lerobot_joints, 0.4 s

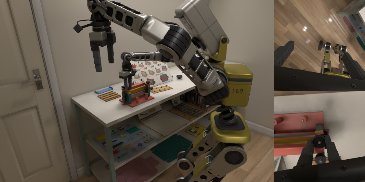R joints 90 35 -84 72 -93 96 -116, 546 -217 139, 0 0 -100, 44 90 0, 27. L joints -34 147 51 57 129 -113 16, 458 317 442, 0 0 -100, 0 -100 0, 110. Torso joints 367. Base. Camera 157 985 622, 24 -89 -38, -97 -25 -5
{"right_j1.pos": 89.6, "right_j2.pos": 34.6, "right_j3.pos": -83.8, "right_j4.pos": 72.3, "right_j5.pos": -92.5, "right_j6.pos": 95.5, "right_j7.pos": -116.3, "right_grip.pos": 24, "left_j1.pos": -33.6, "left_j2.pos": 146.6, "left_j3.pos": 51.4, "left_j4.pos": 57.3, "left_j5.pos": 128.9, "left_j6.pos": -112.7, "left_j7.pos": 15.9, "left_grip.pos": 100, "t1.pos": 366.6, "forward.pos": 0.0, "left.pos": 0.0, "turn_left.pos": 0.0}

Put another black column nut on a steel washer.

{"right_j1.pos": 89.0, "right_j2.pos": 34.7, "right_j3.pos": -83.2, "right_j4.pos": 72.3, "right_j5.pos": -92.9, "right_j6.pos": 95.9, "right_j7.pos": -80.7, "right_grip.pos": 14, "left_j1.pos": -33.7, "left_j2.pos": 146.7, "left_j3.pos": 51.4, "left_j4.pos": 57.2, "left_j5.pos": 128.9, "left_j6.pos": -112.7, "left_j7.pos": 15.9, "left_grip.pos": 100, "t1.pos": 366.5, "forward.pos": 0.0, "left.pos": 0.0, "turn_left.pos": 0.0}
